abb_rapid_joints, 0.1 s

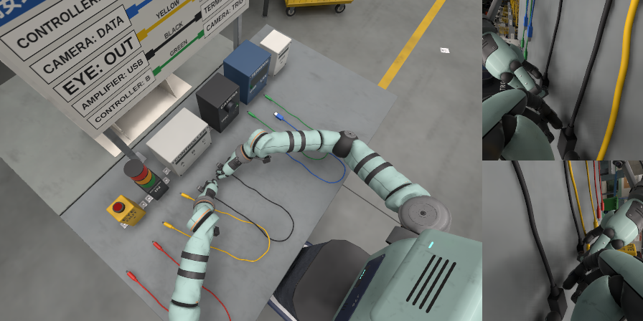R joints 71 42 -46 85 91 -61 -41, 648 -59 5, 57 3 -82, -6 100 0, 18, tips 13 18 91, 14 61 91, 5 37 63. L joints 77 46 -60 92 73 -54 -12, 641 50 4, 57 9 -82, -16 99 0, 18, tips 14 -18 90, 14 -60 91, 5 -36 63. Torso joints 165. Base. Camera 410 144 821, 23 -31 -92, -76 -65 2
T_ROB_R: MoveAbsJ [71.0,41.8,-46.3,85.3,90.7,-60.6,-41.4], vmax, fine, tool0;
T_ROB_R: g_MoveTo 18.2;
T_ROB_R: Set_thumb [13.5,17.9,90.7];
T_ROB_R: Set_index [13.9,60.8,91.5];
T_ROB_R: Set_middle [5.1,36.7,62.7];
T_ROB_L: MoveAbsJ [77.4,45.5,-59.6,92.4,73.2,-53.8,-11.9], vmax, fine, tool0;
T_ROB_L: g_MoveTo 18.2;
T_ROB_L: Set_thumb [13.6,-17.6,90.4];
T_ROB_L: Set_index [14.1,-60.4,91.2];
T_ROB_L: Set_middle [4.8,-36.4,62.6];
Set_torso [165.1];
Set_base [0.0,0.0,0.0];

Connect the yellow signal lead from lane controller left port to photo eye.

T_ROB_R: MoveAbsJ [70.4,41.3,-46.4,84.7,90.1,-60.0,-42.2], vmax, fine, tool0;
T_ROB_R: Set_thumb [13.5,17.9,90.8];
T_ROB_R: Set_index [13.8,60.0,91.4];
T_ROB_R: Set_middle [5.1,37.4,62.4];
T_ROB_L: MoveAbsJ [76.8,45.0,-59.8,91.8,72.3,-53.1,-12.3], vmax, fine, tool0;
T_ROB_L: g_MoveTo 18.4;
T_ROB_L: Set_thumb [13.5,-17.0,89.8];
T_ROB_L: Set_index [13.2,-61.1,91.8];
T_ROB_L: Set_middle [4.8,-36.4,63.0];
